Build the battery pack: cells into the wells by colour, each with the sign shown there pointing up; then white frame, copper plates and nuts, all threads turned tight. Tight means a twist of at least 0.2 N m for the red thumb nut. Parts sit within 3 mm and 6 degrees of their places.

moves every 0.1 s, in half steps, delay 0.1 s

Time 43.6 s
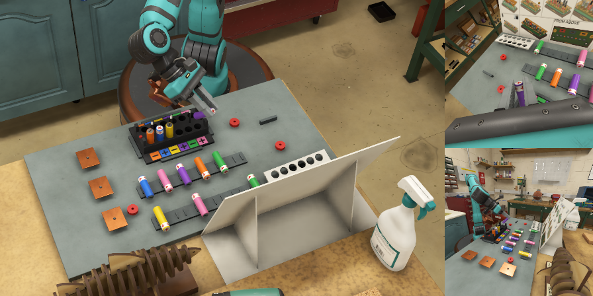C550 R507821553570563466456500410017

R492488508507498514500
R492486506509500521500
R492484506511500523500
R490486508511500523500
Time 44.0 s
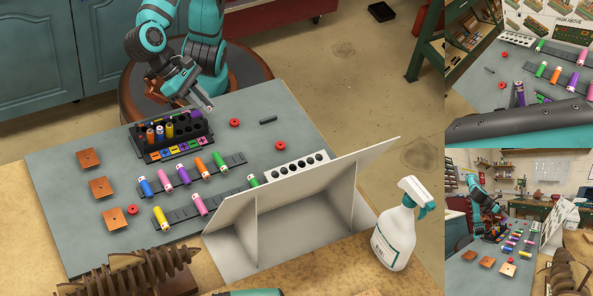C550 R505820554568566469458500409018

R490484508511500523508
R488486507511500523500
R490486506511500523500
R493490504
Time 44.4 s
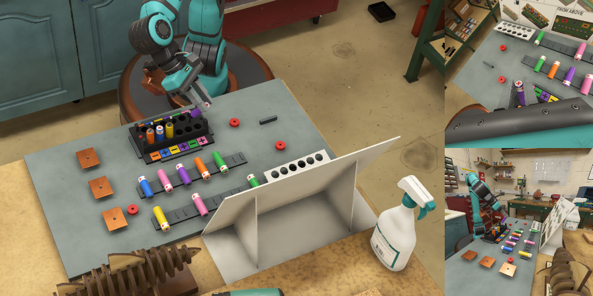C550 R504818555559576473458500409018

R497494503504500509500
hold
hold
hold
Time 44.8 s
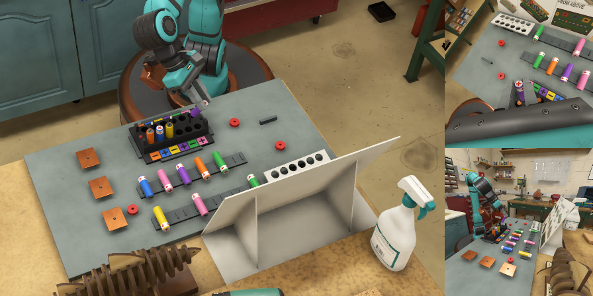C550 R503818555553581475458500409018

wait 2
R491502494500498500500
R482506481500494500500
R462514468500488500500
R450520461500486500500
R456526467500488500500
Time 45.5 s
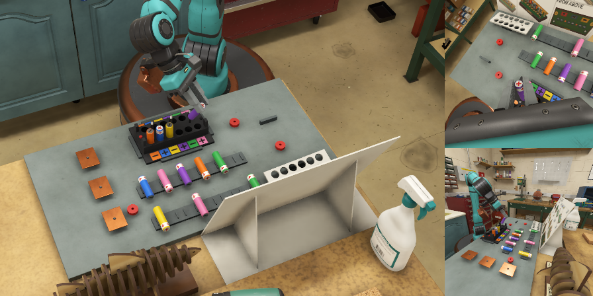C550 R501818554554581476459500409018

R472532481500492500500
R487538495
R494542501
R495536503
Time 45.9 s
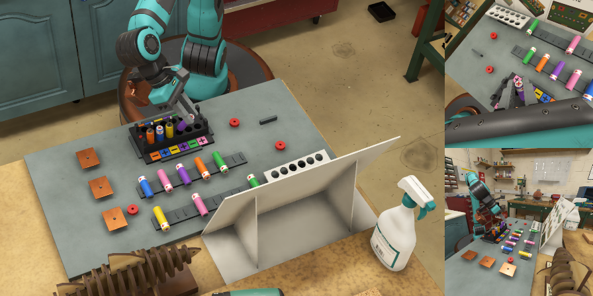C550 R494824549555581480466501406018

R495524503500500502500
R493508504502500509500
R490504506506500520500
R488504507513500534500
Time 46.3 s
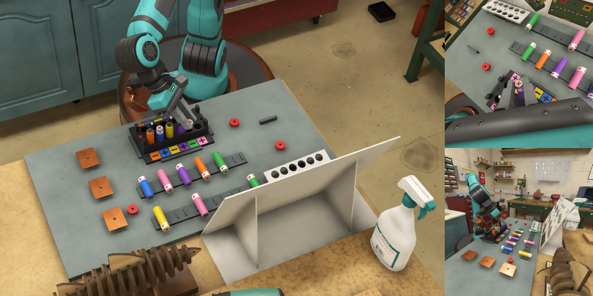C550 R494828549555581480466500406018

R486504507518500547500
R486502507520500556500
R486500507523500561500
R486500507524500563500
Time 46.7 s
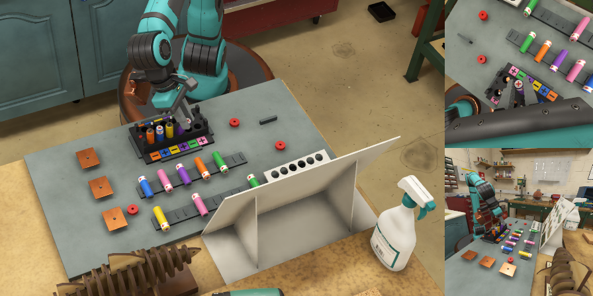C550 R492829549536592487466500406018

R488498507522500563500
R488498505516498547500
R490498508508494527500
R488500507502492511500
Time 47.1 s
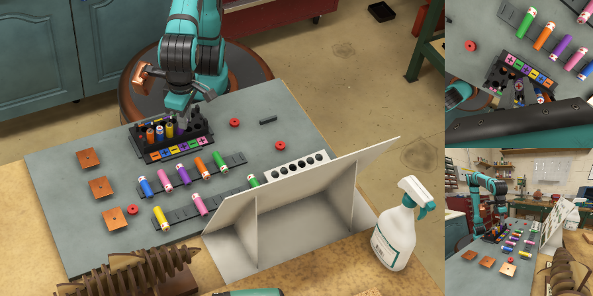C550 R490829550504600499466500406018

R486504507501490502500
R486510507500490502500
R488514505500490500500
R490516506500492502500
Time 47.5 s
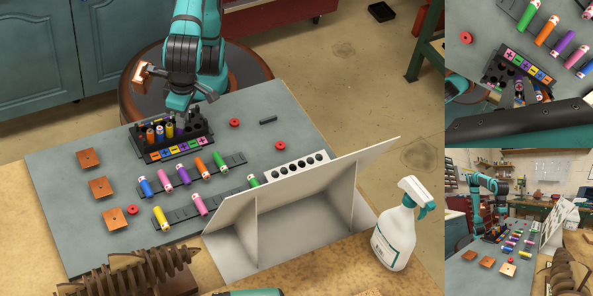C550 R488830551500600500471500404018

R495516505
R497512503
R500508502
R500502502500500500500
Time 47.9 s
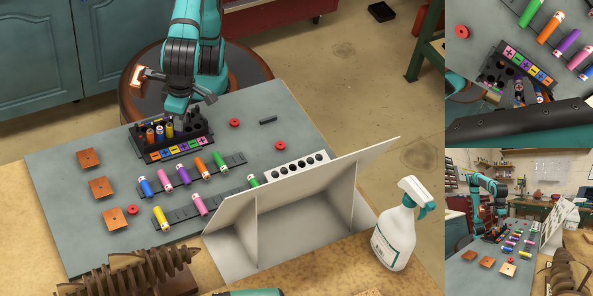C550 R487833551500600500474500403018

hold
hold
R500500502500500500510
R500500502500500500504
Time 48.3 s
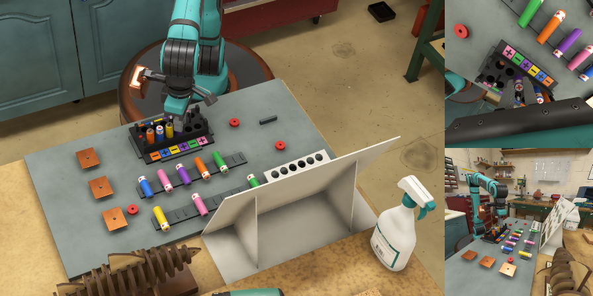C550 R486833551500600500474500403018

R501498502
R501482502
R501464502
R501444502
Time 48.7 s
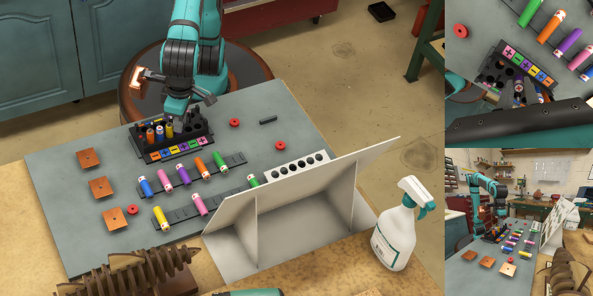C550 R486833551500600500474500403022

R504434499500502500500
R522446485498510500500
R543464465499522498507
R572482441497536495500
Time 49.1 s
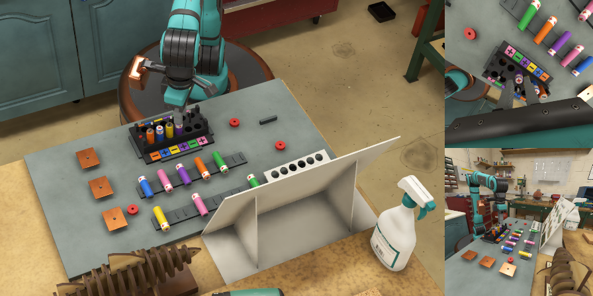C550 R487824551500600500473500404022

R592490423496548493500
R605490412494554492500
R610492409494556490500
R610498409494556490500
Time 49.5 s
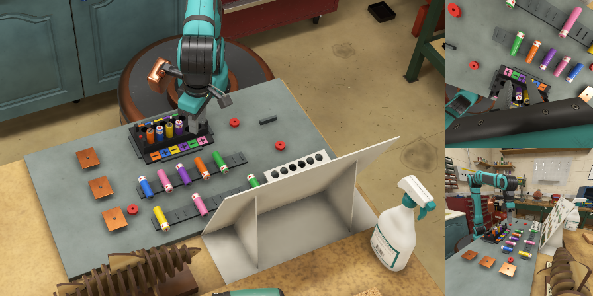C550 R498822542502600498455499411029

R608510409494554490500
R606524410494552492500
R605536412493548494500
R603544413493544494500
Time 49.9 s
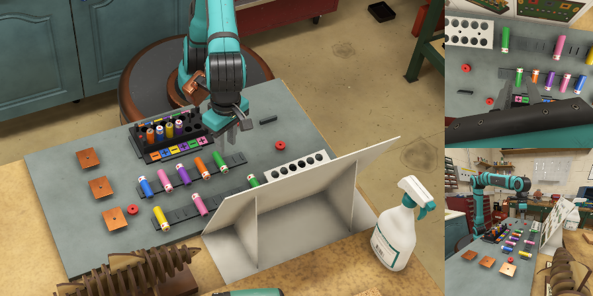C550 R517823525505600494427499432029

R598546416493542494500
R583542429495536497500
R564534445497528497500
R538520468497516497500
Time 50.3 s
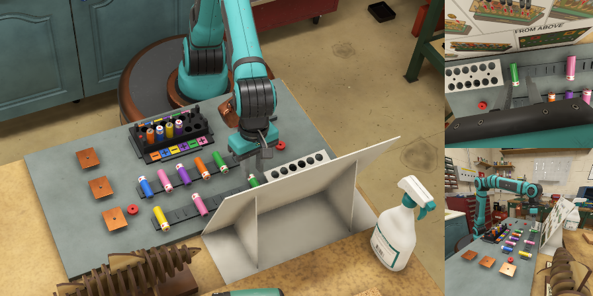C550 R533831511506599489413500451029

hold
hold
R500498500
R500498500500500500500
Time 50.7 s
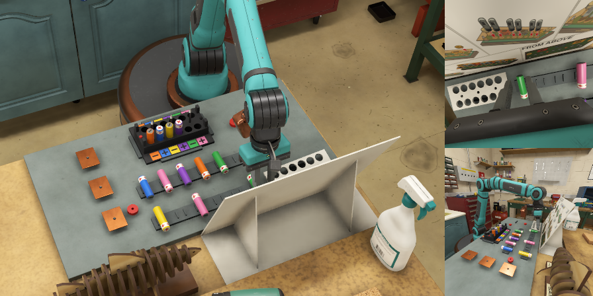C550 R538834507506599488409500458029

hold
R500510502
R500536502
R500556502
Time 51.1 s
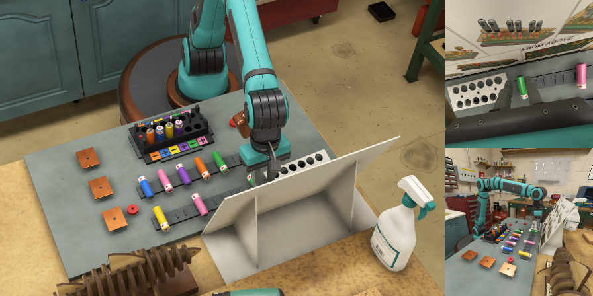C550 R538834507506599488409500458029

R500562502
R500548502500500500497
R500526502
R500510502500500500497
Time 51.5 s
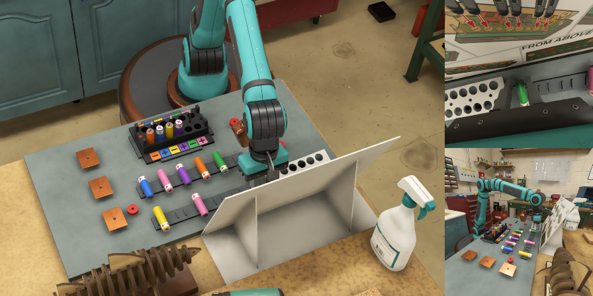C550 R538843507506599488409500458026

R500502502
R500500502500500500497
hold
R501498502500500500497
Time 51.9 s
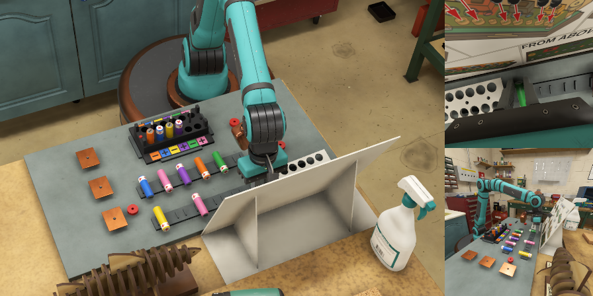C550 R538845507506599488409500458020

hold
R501496502500500500497
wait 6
R501496504
hold
hold
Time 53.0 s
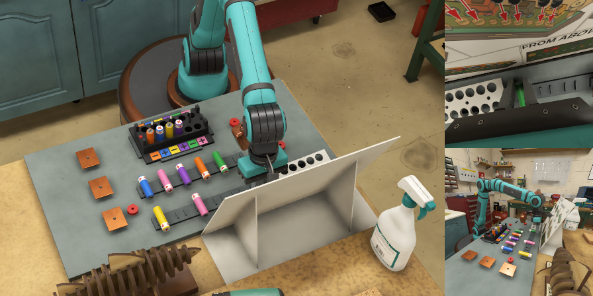C550 R538845507506599488409500458018

R499472506498500500500
R492444515494496499500
R477416538487488493500
R458402564480480489500
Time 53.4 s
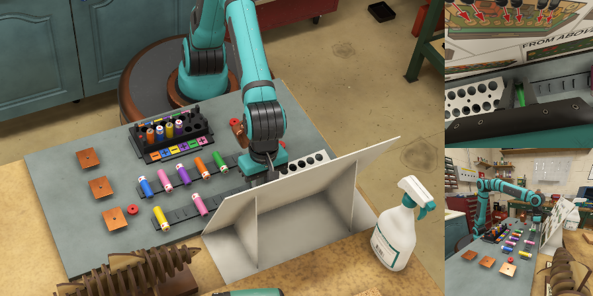C550 R538842507506599487410500457018

R442404589472470481500
R436412606465462473500
R433426616461454464500
R434440622460450460500
